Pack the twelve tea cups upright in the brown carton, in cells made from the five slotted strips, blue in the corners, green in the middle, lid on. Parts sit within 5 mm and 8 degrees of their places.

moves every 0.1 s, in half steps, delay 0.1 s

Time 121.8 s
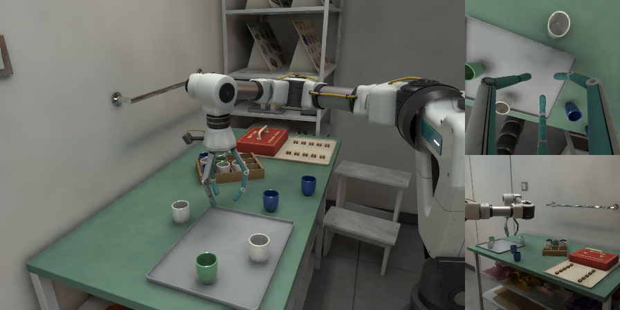C522 R488611447500600501555499584057t500465699i530518699m470518699e544554514

R487498359
R485498360e424496412
R484500358
R486502362498500501500
R488508370
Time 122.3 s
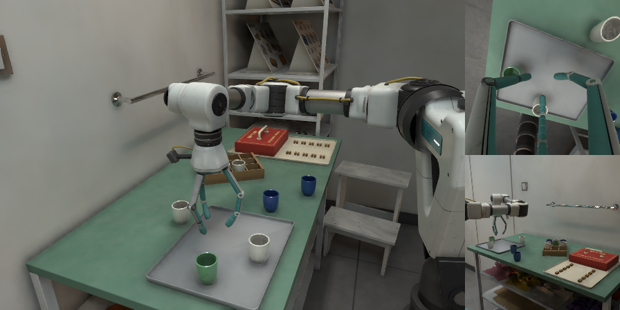C522 R484611417500600501555499584057t500465699i530518699m470518699e526553493

R490514398
R494520430
R497520465
R499516487
hold
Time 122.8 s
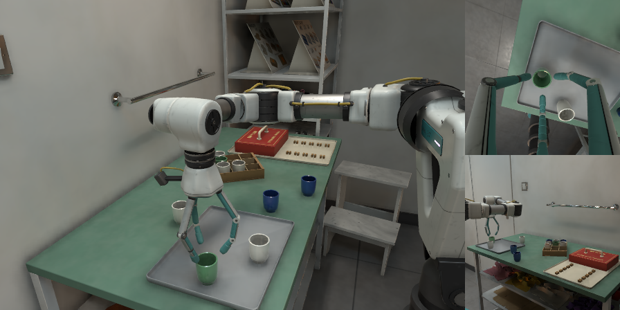C522 R482615403500600500555500584057t500465699i530518699m470518699e520555482

hold
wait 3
R502500499
hold
hold
hold
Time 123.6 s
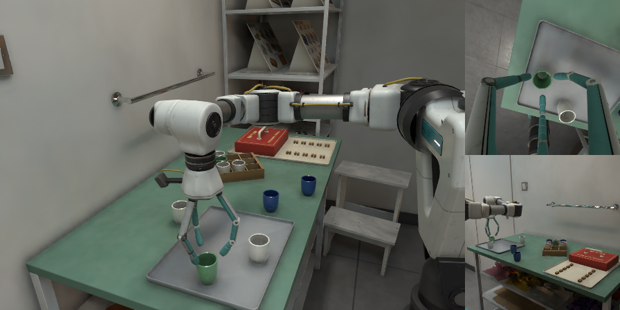C522 R482616403500600500555500584057t500465699i530518699m470518699e520556482

R501514497
R501530497
R501538497
R501532497t500503500i498499500m502499500
R501522497t500505500i497498500m504498500
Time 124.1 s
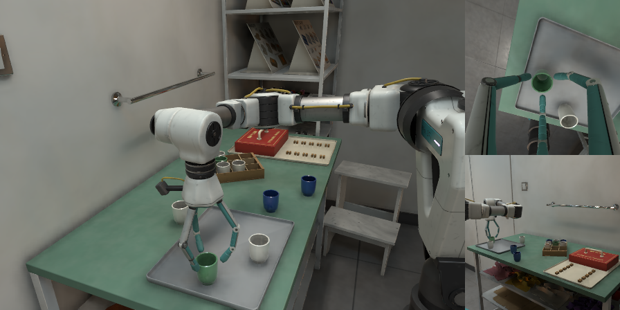C522 R482622403500600500555500584056t500466699i530518699m470518699e521559482

R501512497t500505500i497498500
R502506499t500505500i497498500m504498500
Rt500504500i496498500m504497500
Rt500501500
Rt500502500i499500500m501499500
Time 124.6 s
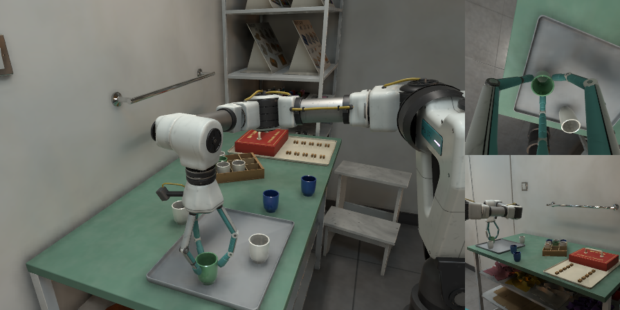C522 R482623403500600500555500584045t500471700i525515699m475515699e521560483

Rt500511497i489494497m512493497
R502494499t500521494i478487493m523487492
R502472504t500525492i472483490m530482489
R503446514t500522493i474484490m528482489
R506432549t500520494i476485491m526482490
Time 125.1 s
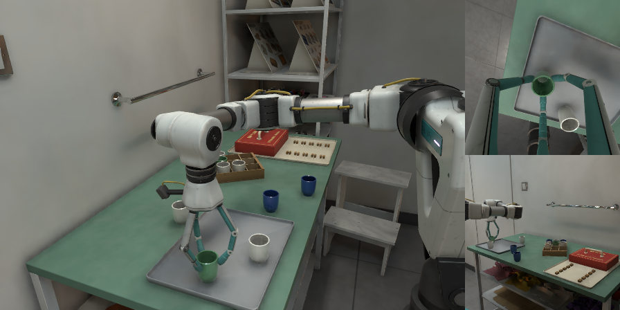C522 R482620404500600500555500584041t500474698i523514699m476515699e521558483

R510432586t500519495i477486492m524483491
R513448616i478486492
R514460629t500518495
R514474634
R515482635
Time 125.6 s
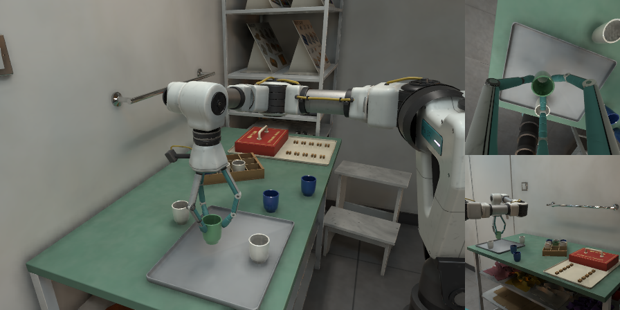C522 R485609428499600499555501584041t500474698i523514699m476515699e532553502

R516488637
R516490637
R516490637
R515490635
R515490635
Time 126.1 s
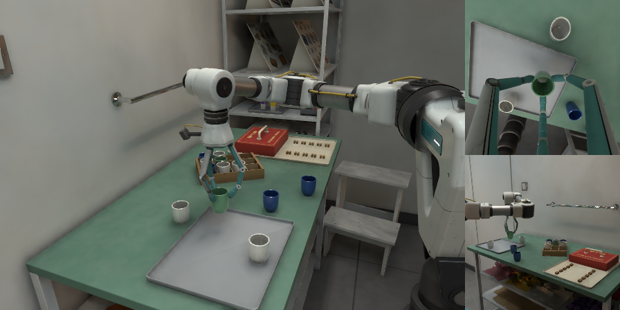C522 R488608458500600499555501584041t500474698i523514699m476515699e550552519

R513490636
R514490638
R514490638
R516490637
R515490635
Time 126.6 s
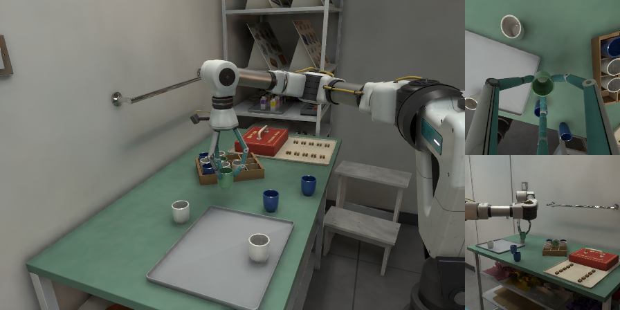C522 R491606489500600499554501584041t500474698i523514699m476515699e568552530

R515490635m523482491e565488526
R515490635
R516488637
R516490637
R514492638
